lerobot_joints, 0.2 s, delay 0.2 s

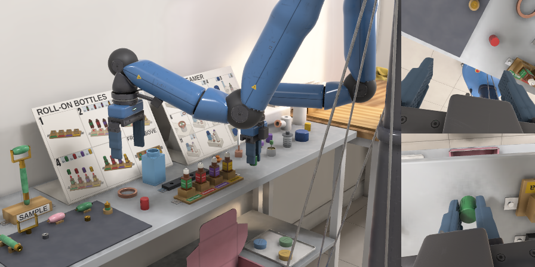R joints -12 -12 103 0 -90 -160, 352 -160 42, 0 0 -100, 15 99 0, 23. L joints 12 18 97 0 -115 -12, 522 309 207, 0 0 -100, 0 -100 0, 94. Torso joints 818. Base. Camera -252 1427 681, 43 -85 -31, -90 -45 -1
{"right_j1.pos": -11.7, "right_j2.pos": -12.2, "right_j3.pos": 102.6, "right_j4.pos": -0.1, "right_j5.pos": -90.2, "right_j6.pos": -159.6, "right_grip.pos": 24, "left_j1.pos": 11.9, "left_j2.pos": 18.2, "left_j3.pos": 96.8, "left_j4.pos": 0.0, "left_j5.pos": -115.0, "left_j6.pos": -11.9, "left_grip.pos": 100, "t1.pos": 818.4, "forward.pos": 0.0, "left.pos": 0.0, "turn_left.pos": 0.0}

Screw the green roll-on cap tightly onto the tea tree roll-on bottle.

{"right_j1.pos": -20.2, "right_j2.pos": -7.9, "right_j3.pos": 110.2, "right_j4.pos": 0.2, "right_j5.pos": -102.5, "right_j6.pos": -157.9, "right_grip.pos": 0, "left_j1.pos": 12.0, "left_j2.pos": 18.3, "left_j3.pos": 96.7, "left_j4.pos": 0.0, "left_j5.pos": -115.0, "left_j6.pos": -12.0, "left_grip.pos": 100, "t1.pos": 818.4, "forward.pos": 0.0, "left.pos": -0.1, "turn_left.pos": 0.0}
